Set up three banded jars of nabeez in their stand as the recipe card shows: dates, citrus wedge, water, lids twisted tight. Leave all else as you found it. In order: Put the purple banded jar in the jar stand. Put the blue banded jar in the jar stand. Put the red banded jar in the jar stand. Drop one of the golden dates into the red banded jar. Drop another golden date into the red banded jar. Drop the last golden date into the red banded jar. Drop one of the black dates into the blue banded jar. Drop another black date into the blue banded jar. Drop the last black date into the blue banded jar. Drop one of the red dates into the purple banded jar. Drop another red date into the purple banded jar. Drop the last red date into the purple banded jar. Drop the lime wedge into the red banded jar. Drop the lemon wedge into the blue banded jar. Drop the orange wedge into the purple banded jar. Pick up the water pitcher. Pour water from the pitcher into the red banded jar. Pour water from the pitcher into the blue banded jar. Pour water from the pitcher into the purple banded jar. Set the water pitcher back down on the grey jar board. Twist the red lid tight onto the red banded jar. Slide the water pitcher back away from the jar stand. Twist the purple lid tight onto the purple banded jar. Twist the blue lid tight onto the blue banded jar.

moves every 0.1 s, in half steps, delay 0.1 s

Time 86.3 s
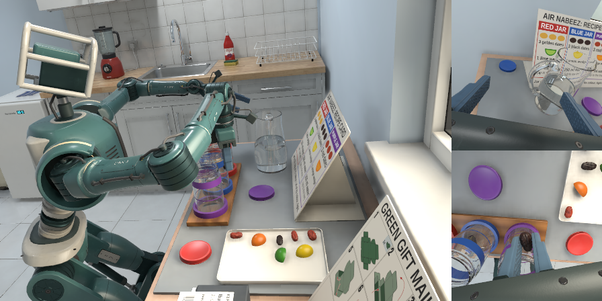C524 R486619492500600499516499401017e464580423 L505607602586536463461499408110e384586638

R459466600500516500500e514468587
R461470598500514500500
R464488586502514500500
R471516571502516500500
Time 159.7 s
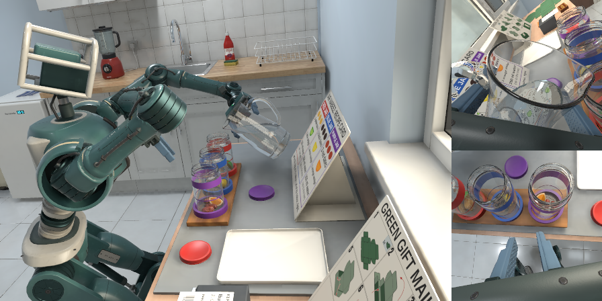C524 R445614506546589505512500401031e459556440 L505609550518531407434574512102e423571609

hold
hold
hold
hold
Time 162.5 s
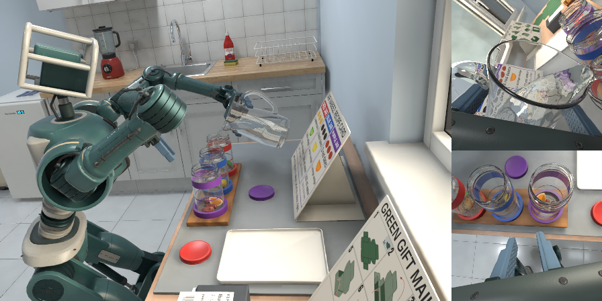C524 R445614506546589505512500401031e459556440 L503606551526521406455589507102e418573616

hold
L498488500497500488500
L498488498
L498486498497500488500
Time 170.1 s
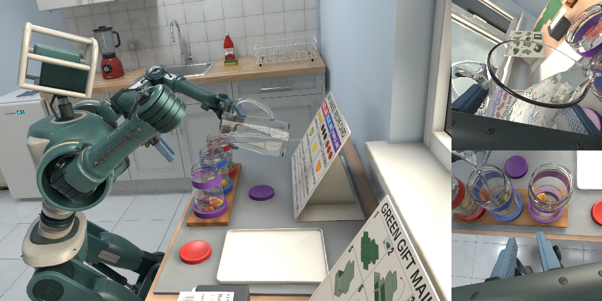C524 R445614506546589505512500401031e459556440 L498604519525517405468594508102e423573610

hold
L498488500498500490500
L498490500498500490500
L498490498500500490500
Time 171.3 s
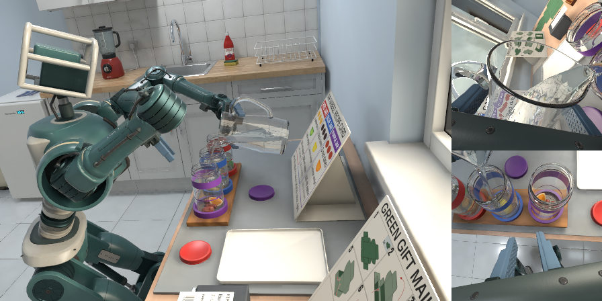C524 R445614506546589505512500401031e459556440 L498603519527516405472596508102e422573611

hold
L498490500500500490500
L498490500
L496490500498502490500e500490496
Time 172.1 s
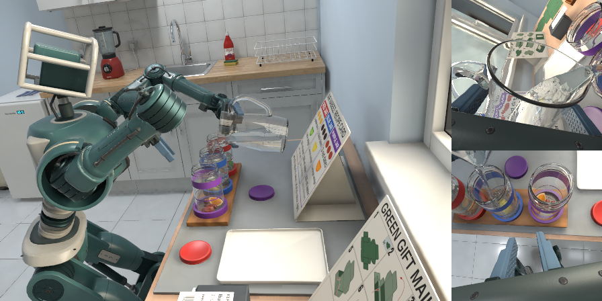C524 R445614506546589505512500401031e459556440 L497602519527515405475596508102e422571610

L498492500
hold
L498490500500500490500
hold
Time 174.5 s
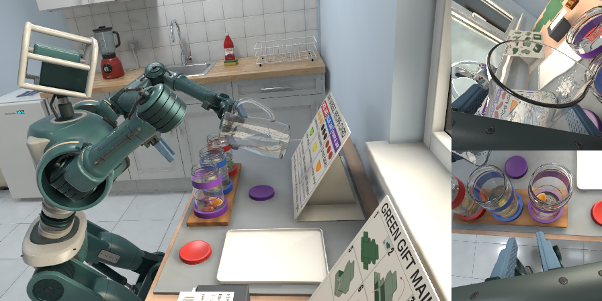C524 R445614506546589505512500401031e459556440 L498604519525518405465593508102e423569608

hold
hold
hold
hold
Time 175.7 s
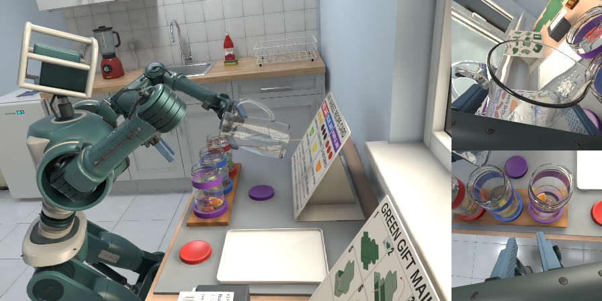C524 R445614506546589505512500401031e459556440 L498604519525518405465593508102e423569608

hold
hold
hold
hold
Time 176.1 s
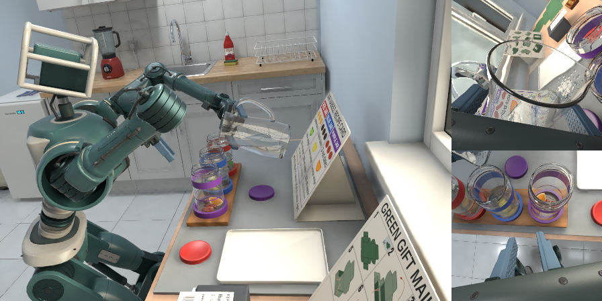C524 R445614506546589505512500401031e459556440 L498604519525518405465593508102e423569608

hold
hold
hold
hold
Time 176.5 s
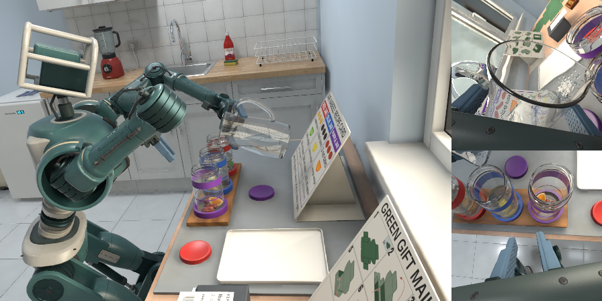C524 R445614506546589505512500401031e459556440 L498604519525518405465593508102e423569608

hold
hold
hold
L500488490500502494500
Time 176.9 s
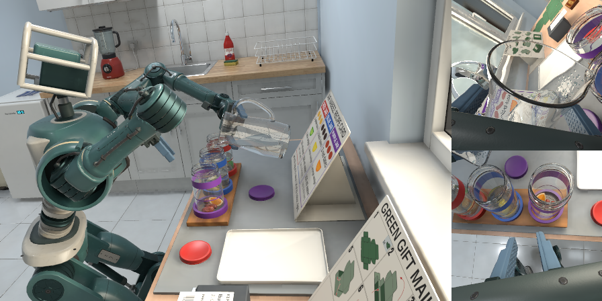C524 R445614506546589505512500401031e459556440 L498604519525518405465593508102e423569608

L501484476
L498482454500502494500
L495486436
L490488418
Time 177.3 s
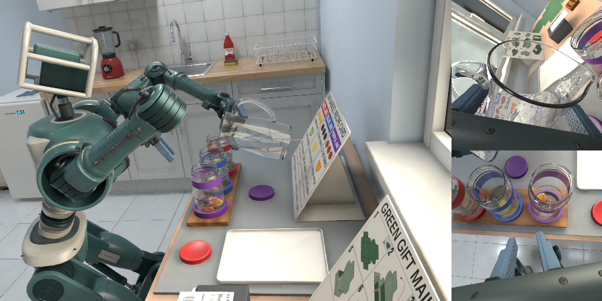C524 R445614506546589505512500401031e459556440 L498603513524519405464593509102e425568605

L487492409
L486494415498500490500
L484496429
L486500451498500490500
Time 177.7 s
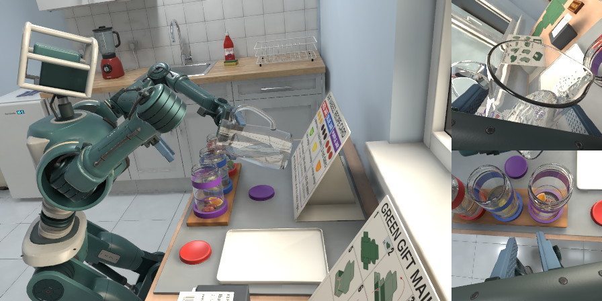C524 R445614506546589505512500401031e459556440 L496602494524518405465593509102e430569597

L488502467499502488500
R498500500 L491496484499500484500
L492486496497500480500
L494482502497500478500
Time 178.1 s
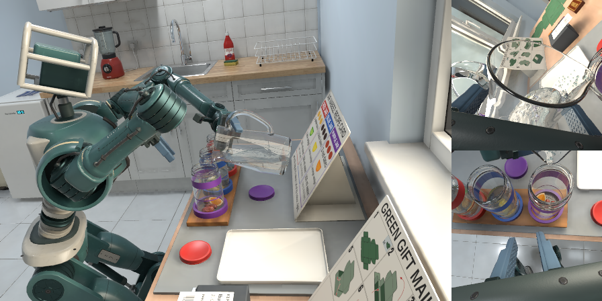C524 R445614506546589505512500401031e459556440 L494604488525518405470595510102e432571594

L494482502497500480500
L494486500499500482500
L494486500499502484500e498508508
L496488500497502488500e500510506
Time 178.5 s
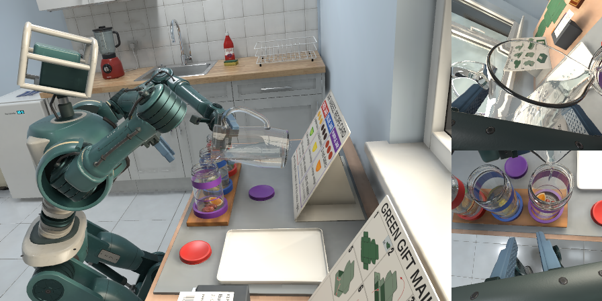C524 R445614506546589505512500401031e459556440 L493602489527515405479597509102e432574597

L496490500498500490500e500510506
Le500508506
L498490500498500490500
L498490500
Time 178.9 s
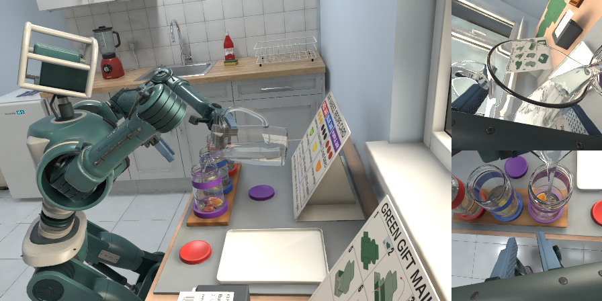C524 R445614506546589505512500401031e459556440 L492601489527514405481598509102e431574597

L498492500500500490500
hold
L498490500498500490500
hold
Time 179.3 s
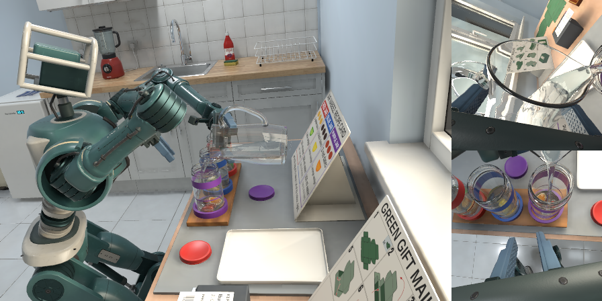C524 R445614506546589505512500401031e459556440 L492601488527513405484598509102e431574598

L498492500498500492500
L496492500500502492500
L496492500500502490500
L498492500498500490500
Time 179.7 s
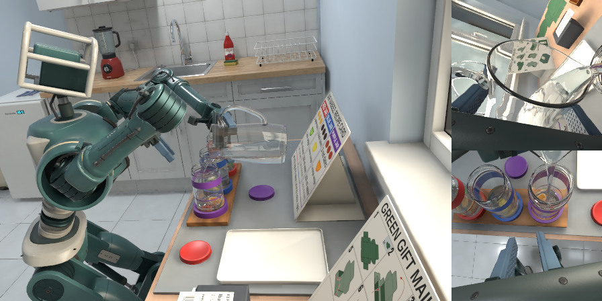C524 R445614506546589505512500401031e459556440 L492600489527513405485598509102e431575598

L498492500
L498492500498500492500
L496490500500500490500
hold
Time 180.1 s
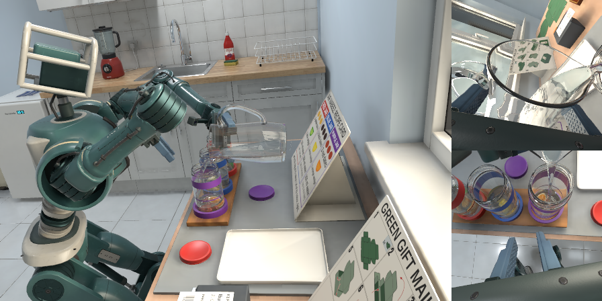C524 R445614506546589505512500401031e459556440 L492600488527512405487599508102e431576599

L498492500498500492500
L498492500498500492500
L498492500498500490500
hold
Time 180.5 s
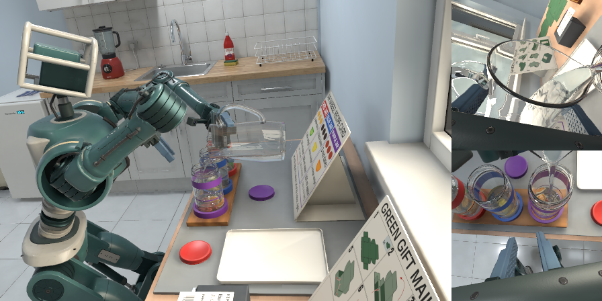C524 R445614506546589505512500401031e459556440 L491600488528511405489599508102e431576599

L498492500500500492500
L498492500500500492500
hold
L498494502498500492500
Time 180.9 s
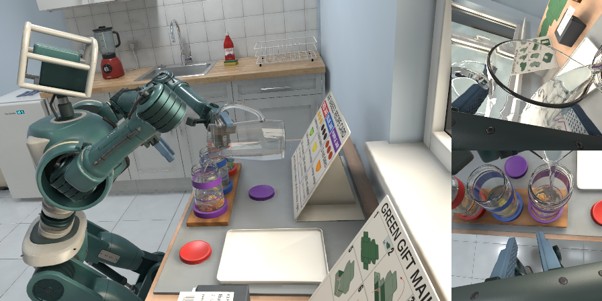C524 R445614506546589505512500401031e459556440 L491599488528511405491599508102e431576600

L498492502498500490500
L496492500
L496492498500502492500
L496492500500502492500
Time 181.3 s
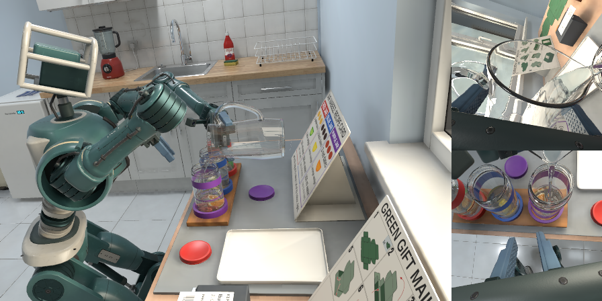C524 R445614506546589505512500401031e459556440 L491599488528510405493599508102e431577600

L498492500
L498492500498500492500
hold
L500496500498500496500
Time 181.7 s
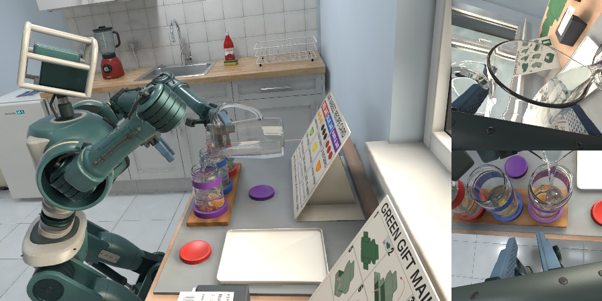C524 R445614506546589505512500401031e459556440 L491599488528509404495600508102e431578600

L504500500500500504500
L506504500500500508500
L506502500498500510500
L506504502498498510500
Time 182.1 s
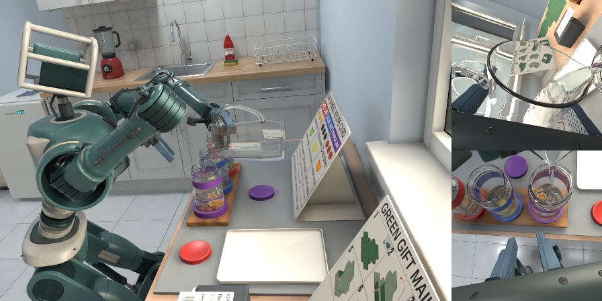C524 R445614506546589505512500401031e459556440 L492600488527512404488599509102e431576599

L506500502498498508500
L504500500500500502500
L500496500
hold
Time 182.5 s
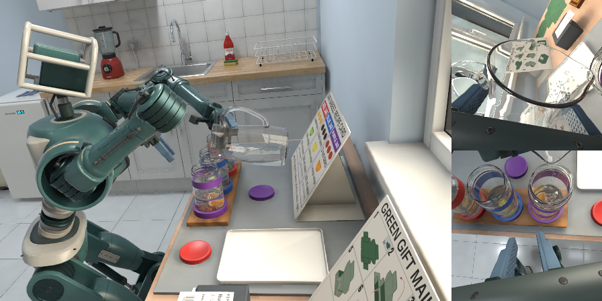C524 R445614506546589505512500401031e459556440 L493601488526514405480598509102e432573597

hold
hold
hold
hold
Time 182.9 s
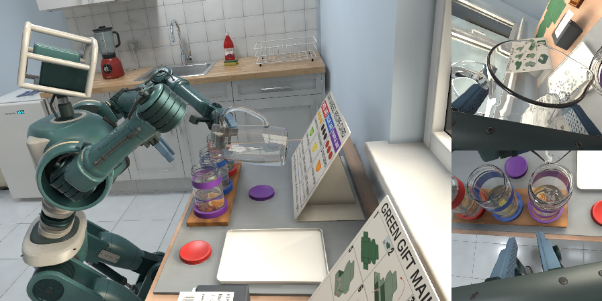C524 R445614506546589505512500401031e459556440 L492601488526514405481598509102e432573597

hold
hold
hold
hold
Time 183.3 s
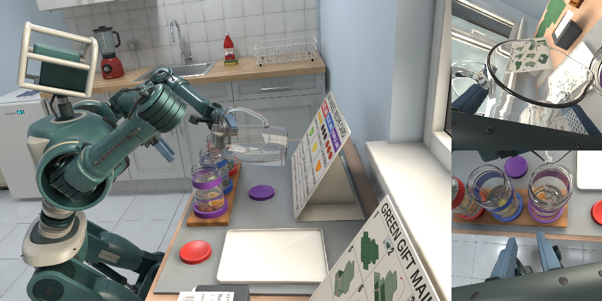C524 R445614506546589505512500401031e459556440 L492601488526514405481598509102e432573597

hold
hold
hold
hold
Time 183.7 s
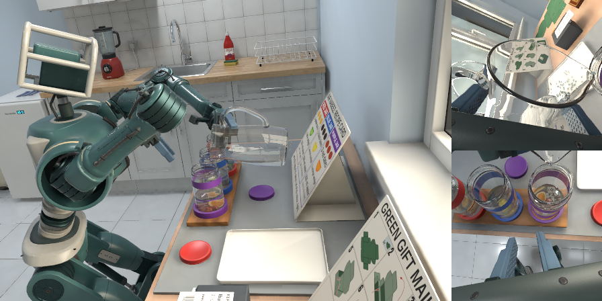C524 R445614506546589505512500401031e459556440 L492601488527514405481598509102e432573597

hold
hold
hold
hold
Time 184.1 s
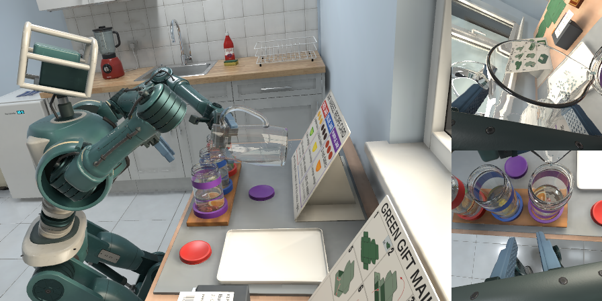C524 R445614506546589505512500401031e459556440 L492601488527514405481598509102e432573597

hold
hold
hold
hold
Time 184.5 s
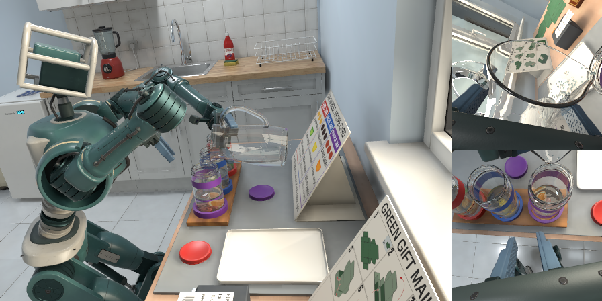C524 R445614506546589505512500401031e459556440 L492601488527514405481598509102e432573597

hold
hold
hold
L502496500498500502500
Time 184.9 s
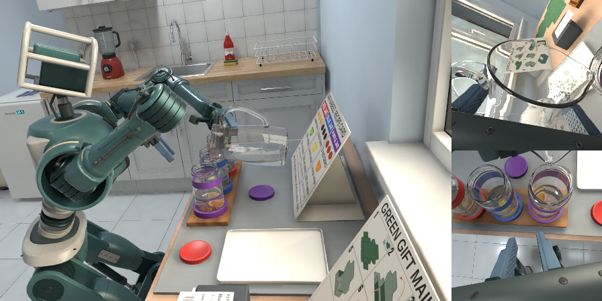C524 R445614506546589505512500401031e459556440 L492601488527514405481598509102e432573597

L506498502498500510500
L512500503499500520500
L516502505499500528500
L521504513500498536500
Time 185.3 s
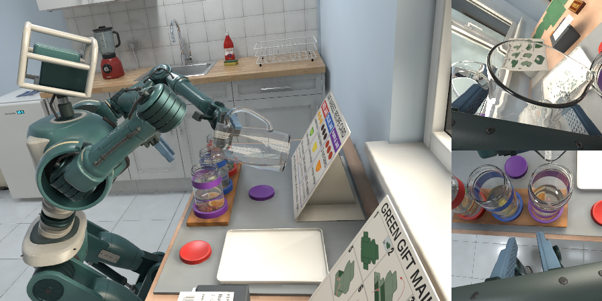C524 R445614506546589505512500401031e459556440 L494602489524518405467594509102e432570594

L525506523500498540500
L530506537500498542500
L534506548500498544500
L537506566500498544500
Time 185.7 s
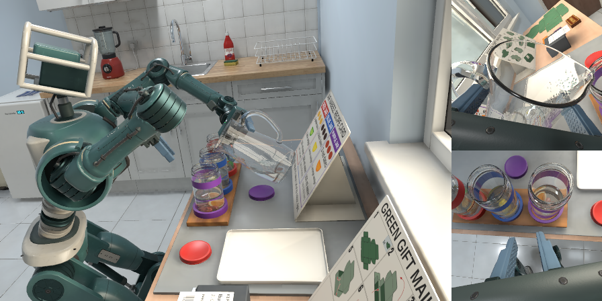C524 R445614506546589505512500401031e459556440 L500604494517526405437577510102e432563586

L540506582500498542500
L543506596500492540500e512532509
L545504604498484538500e509534524
L545500608496474534500e500528540
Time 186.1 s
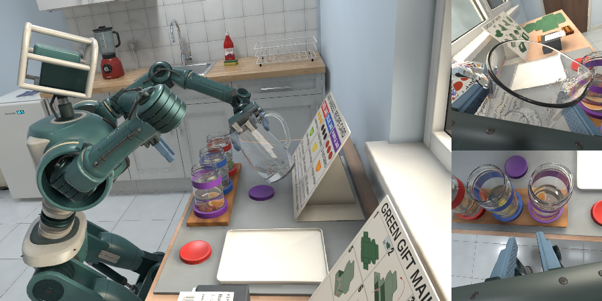C524 R445614506546589505512500401031e459556440 L508607512509532406414550508102e434566583

L543496608493466530500e492516550
L539492604493460524500e481500553
L535490598493456520500e474488551
L531490591491454516500e469488556
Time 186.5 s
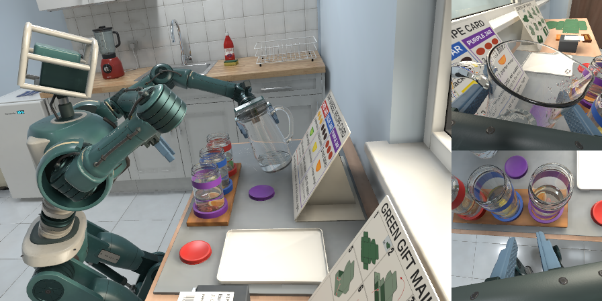C524 R445614506546589505512500401031e459556440 L517607534526533409405528483102e432569592

L528492583491452512500e467486554
L526492571491452510500e464484546
L521494561493452510500e466480536
L518498549492452508500e468482532
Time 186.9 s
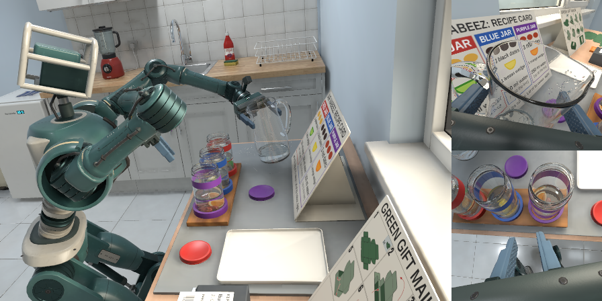C524 R445614506546589505512500401031e459556440 L523606551552531421415515450102e425566603

L516498543490450506500e471486529
L512500533490450504500e472498533
L507504526492452502500e476516537
L505510518492452502500e484550549
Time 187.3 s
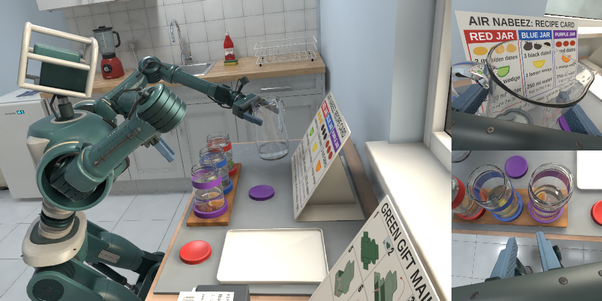C524 R445614506546589505512500401031e459556440 L527608560577530443439507421102e418563610

L503518514492452504500e502456464
L501530514492448508500e514414413
L499548522495438510500e522422411
L504556542498434506500e520446427
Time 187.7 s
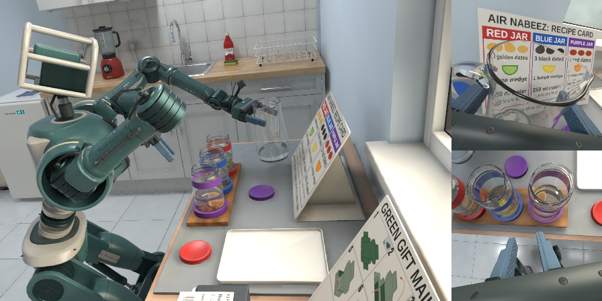C524 R445614506546589505512500401031e459556440 L527609558584528454452500412102e417563610

L503568554502440508500e521472443
L498566550506454510500e518490463
L496546534e509500484
L496516510e502506500
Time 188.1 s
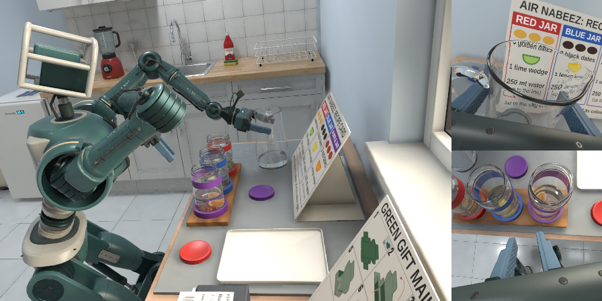C524 R445614506546589505512500401031e459556440 L528620564593532480479500402102e421558601

L500498498498500496500e500504502
L500500500500500498500e500500498
Le500496498
Le498498498
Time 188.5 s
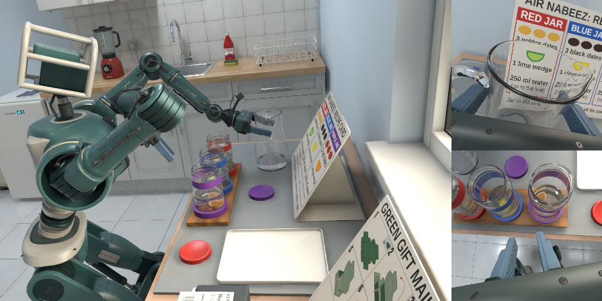C524 R445614506546589505512500401031e459556440 L528621564593531480479499402102e422559601

Le498496496
Le498494498
Le498494498
Le498494498
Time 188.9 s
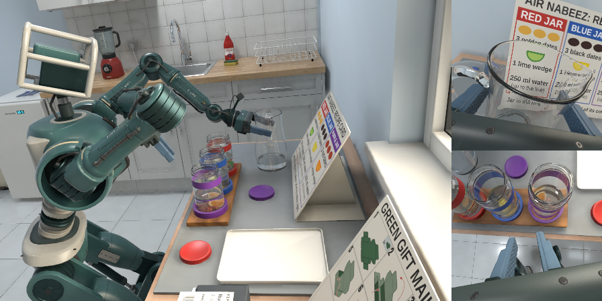C524 R445614506546589505512500401031e459556440 L528621564593531480479499402101e422559601

Le500504504
hold
L498496500500500496500
hold
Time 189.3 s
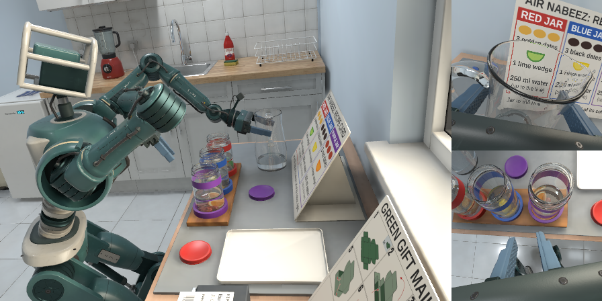C524 R445614506546589505512500401031e459556440 L528621564593531480479498402101e422560602

hold
hold
L500500498500500502510
L500500498500500504500
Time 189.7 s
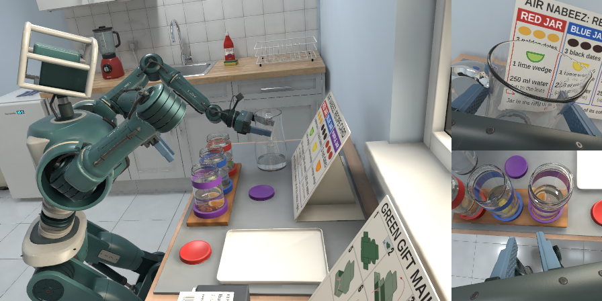C524 R445614506546589505512500401031e459556440 L528621564593530480479499402101e422560603

L500502498502500504500
hold
R500500500500500500540 L498502500
R507498488498490502540 L486494503e489496513
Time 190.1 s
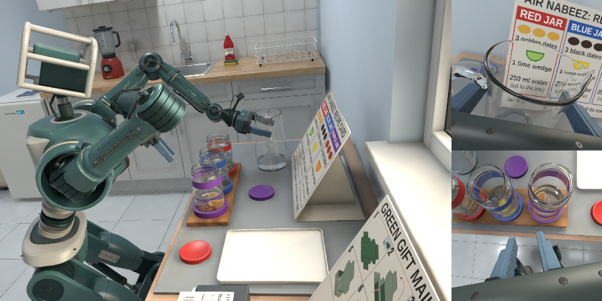C524 R445614506546589505512500401031e459556440 L528621564593532480479499402110e422559601

R519494471494478504540 L470486507e475488521
R535498448490460506540 L452476508e461480530
R547504430484446509540 L440470511e450474537
R552520419482436509540 L432464509e442474539
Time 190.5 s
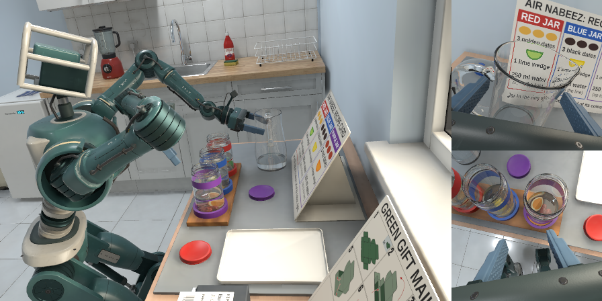C524 R450614498541591510533496406065e459561428 L520618566592533480479499402110e417557605

R552534417480432509534 L430458505e438478539
R542550418480430509500 L421462490500504494500e436498551
R530558422481428511500 L415460474497510486500e437526567
R514562423481428511500 L406464459497514482500e440548573
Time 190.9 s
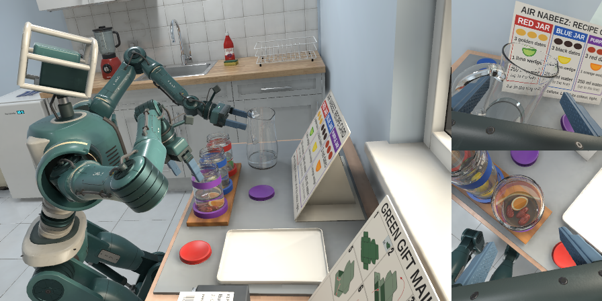C524 R460622481527595516574490433101e450580401 L505612565592531478477497403110e405553614

R504562424480430509500 L406466453497514480500e445560569
R496562424480430509500 L414486454497516482500e459576560
R490562426478430509500 L430502461499516478500e475594553
R493560430480432509500 L455540474497516480500e490612545
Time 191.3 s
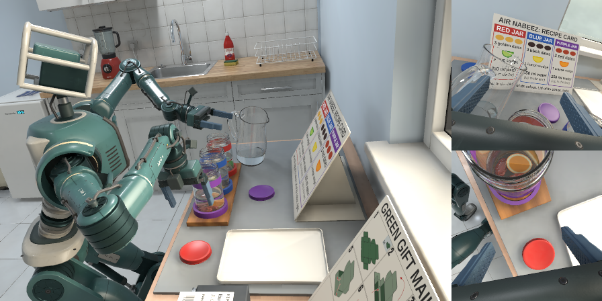C524 R460635465512598513597491480104e436591387 L486607556592519467467498406110e394566628

R497556434482438509500 L479568487495516482500e499616530
R501548440484444509500 L494584492493516484500e505606518
R501542448486452507500 L496592494495516484500e506600508
R504532460488462505500e490506495 L498588496495512488500e508578502
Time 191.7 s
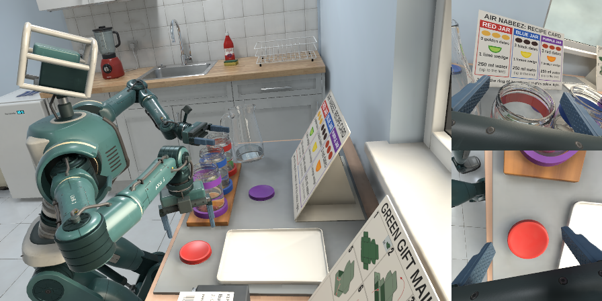C524 R459646452502600505597497524104e427595382 L482621553590505456456499410110e393588635

R505518476492478502500 L498568498498506494500
R503508488496490502500 L498540496
L498518498
hold
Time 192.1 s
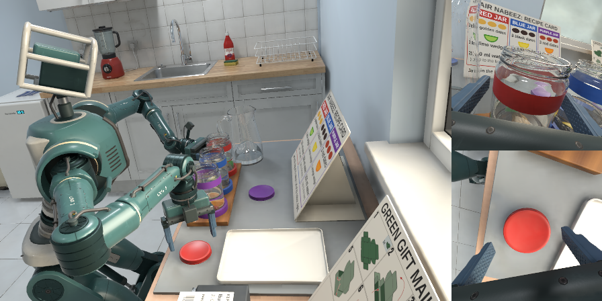C524 R460650447499600500593501538104e425596381 L481633553588501453453500412110e395600635

hold
hold
hold
L502502500
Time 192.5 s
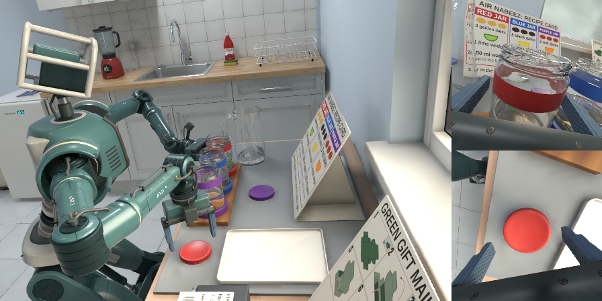C524 R460650447499600500593501537104e425596381 L481633553588501453453500412110e395600635

hold
hold
hold
hold
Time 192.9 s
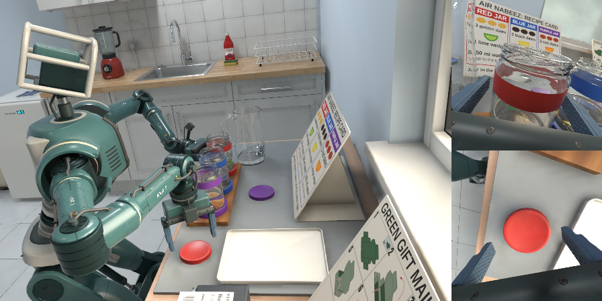C524 R460650447499600500593501537104e425596381 L482634553588501453453500412110e395600635

hold
hold
hold
hold
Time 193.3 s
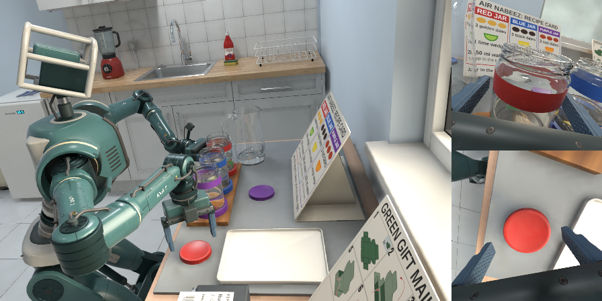C524 R460650447499600500593501537104e425596381 L482634553588501453453500412110e395600635

hold
hold
hold
hold
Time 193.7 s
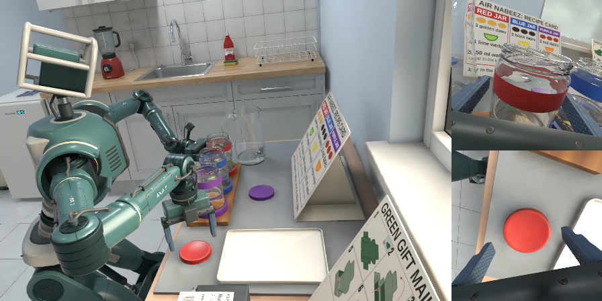C524 R460650447499600500593501537104e425596381 L482634553588501453453500412110e395600635

hold
hold
hold
hold
